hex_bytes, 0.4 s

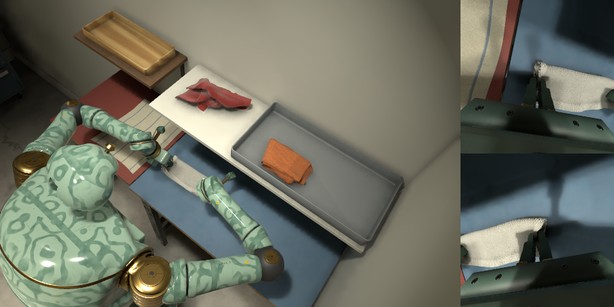R -5 1160 555, 4 93 37, 79 20 -58, 8. L -185 1160 685, 35 92 14, 78 -21 -58, 6. Base. Camera 1960, 4 84 54, 100 -5 0

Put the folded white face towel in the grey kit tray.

82C7EE793800800800FFF82780D789800800800FFF800800800
